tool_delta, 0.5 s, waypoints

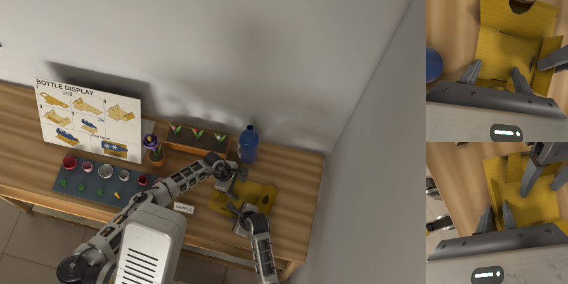R 10 1648 407, -33 88 34, 40 -20 90, 24. L 24 1656 515, 42 89 -18, -39 0 -92, 66. Camera 1673, -4 92 39, 100 4 0

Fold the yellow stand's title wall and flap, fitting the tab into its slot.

R497506506504500501499 L494501509500499500501
